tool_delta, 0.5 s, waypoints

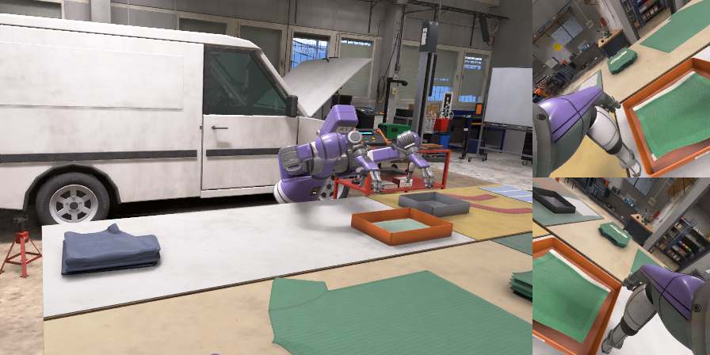R 472 419 1799, 3 100 -5, 48 -6 -88, 96, tips 15 -12 123, 21 106 124, 4 106 125, -12 107 122. L 728 420 1945, 2 100 -5, -48 5 88, 96, tips 15 12 123, 21 -106 124, 4 -106 126, -13 -107 122. Base. Camera 615, 1 22 98, 100 -5 0

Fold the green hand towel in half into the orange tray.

R490441495503500498500t500500501i500500500m500500500r500500500 L484564494497500499500t500500500i500500500m500500500r500501500 B500500500
